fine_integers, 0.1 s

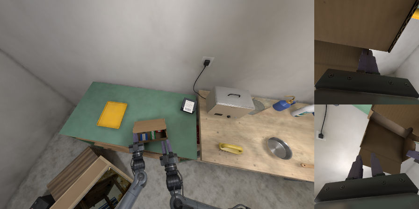R 355 -84 185, 100 1 -5, -3 82 -56, 24. L 461 113 130, 99 4 16, -4 100 -4, 2. Base. Camera 227 -10 875, 51 -8 -86, -15 -99 0
35475,-8356,18474,-4919,15596,-4549,2441,46080,11268,13025,-606,14106,0,198,0,0,0

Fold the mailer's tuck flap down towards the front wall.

35514,-7461,20115,-6334,15570,-5587,2941,46150,11297,13064,-594,14068,132,0,-5,-6,-2
